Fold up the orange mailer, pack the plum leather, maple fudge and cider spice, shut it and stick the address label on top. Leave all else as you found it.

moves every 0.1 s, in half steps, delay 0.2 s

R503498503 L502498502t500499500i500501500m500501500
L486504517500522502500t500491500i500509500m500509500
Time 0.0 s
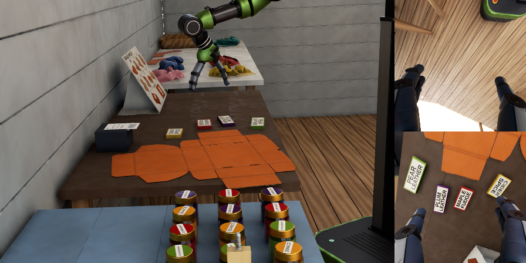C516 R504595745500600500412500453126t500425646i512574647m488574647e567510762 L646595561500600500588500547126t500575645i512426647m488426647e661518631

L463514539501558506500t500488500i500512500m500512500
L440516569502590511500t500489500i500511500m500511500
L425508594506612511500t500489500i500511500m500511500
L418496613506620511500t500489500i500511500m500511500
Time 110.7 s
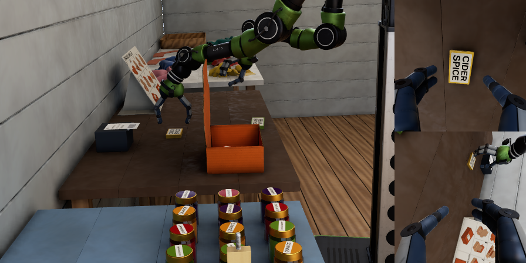C516 R524600800432559456451419467042t500470645i512529647m488529647e623557768 L469625728500600500400500507084t500551645i512450647m488450647e557539685

Lt500495500i500505500m500505500
Lt500495500i500505500m500505500
Lt500495500i500505500m500505500
Lt500495500i500505500m500505500
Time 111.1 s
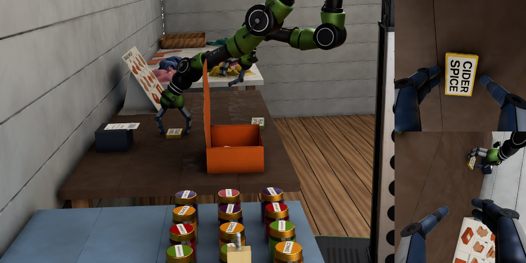C516 R524600800432559456451419467042t500470645i512529647m488529647e623557768 L469634728500600500400500507072t500545645i512456647m488456647e551533689

Lt500495500i500505500m500505500
Lt500495500i500505500m500505500
Lt500495500i500505500m500505500
Lt500495500i500505500m500505500
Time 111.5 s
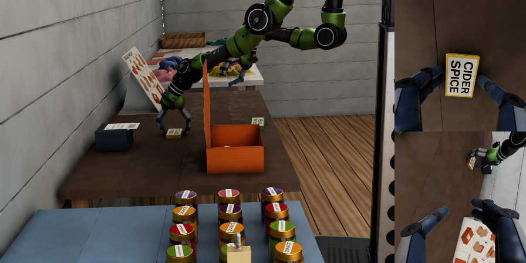C516 R524600800432559456451419467042t500470645i512529647m488529647e623557768 L470634728500600500400500507061t500539645i512461647m488460647e550533689

Lt500495500i500505500m500505500
Lt500500501i500501500m500505500
Lt500499500m500501500
Lt500493498i500505499m500504499
L501494498500498500500t500486496i500510498m500508498
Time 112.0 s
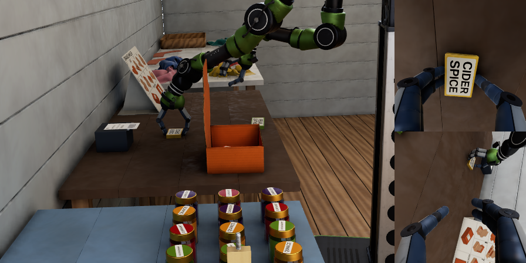C516 R524600800432559456451419467042t500470645i512529647m488529647e623557768 L470634728500600500400500507053t500535646i512465647m488465647e550533689

L501470498t500483496i500513498m500512498
L501440498t500485497
L504416499i500514498m500513498
L506408499
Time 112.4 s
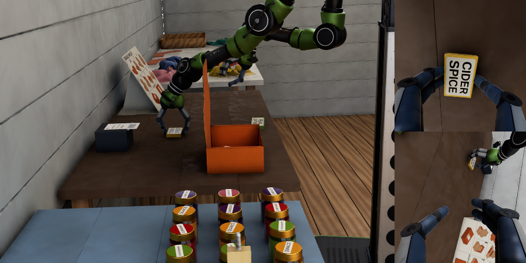C516 R524600800432559456451419467042t500470645i512529647m488529647e623557768 L469633728500600500400500506049t500532645i512465646m488465646e551533689

L506428499
hold
hold
hold
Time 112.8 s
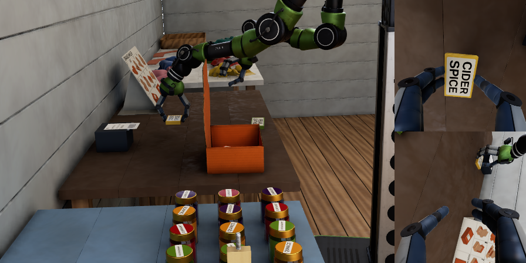C516 R524600800432559456451419467042t500470645i512529647m488529647e623557768 L470621728500600500400500506049t500532645i512466647m488466646e559540685

hold
hold
hold
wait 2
L503498497
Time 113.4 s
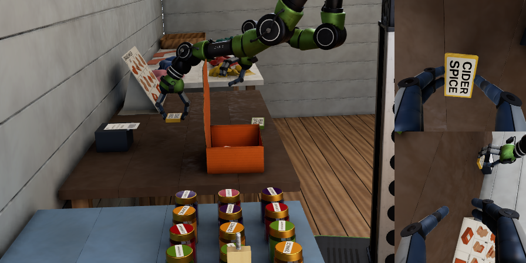C516 R524600800432559456451419467042t500470645i512529647m488529647e623557768 L470619728500600500400500506049t500532645i512466647m488466646e559541684

hold
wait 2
L552496494496494501500
L603494490490488500500
L648486484486480503500
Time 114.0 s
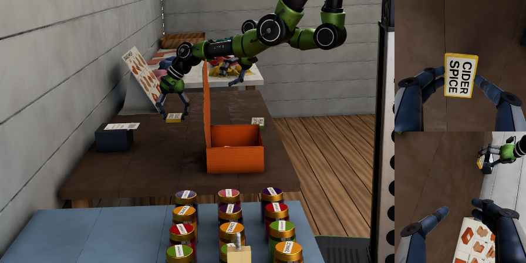C516 R524600800432559456451419467042t500470645i512529647m488529647e623557768 L470619728500600500400500506049t500532645i512466647m488466646e559541684

L665476476487476505500
L667470459489472507500
L663468441492468508500
L654468423494464508500
